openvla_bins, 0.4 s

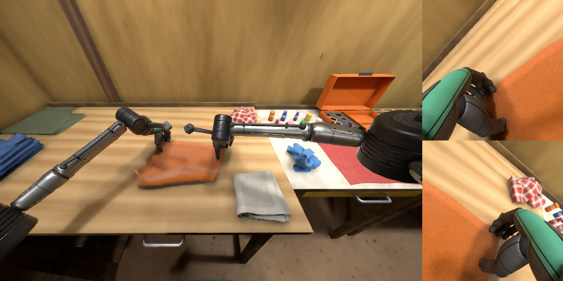R 34 44 590, 0 75 66, 18 -65 74, 50, tips 15 15 124, 21 79 125, 4 80 125, -12 80 122, -28 82 109. L -207 17 623, -1 75 66, -17 65 -74, 50, tips 15 -14 124, 21 -78 125, 4 -78 125, -13 -80 122, -27 -82 109. Base. Head 0 32. Camera 1261, 0 -75 -66

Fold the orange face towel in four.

129 129 129 128 128 128 128 127 129 128 128 126 127 128 127 128 128 126 128 128 126 128 128 129 130 128 128 128 128 128 126 128 128 128 128 128 129 129 128 130 128 128 130 128 128 128 128 128 128
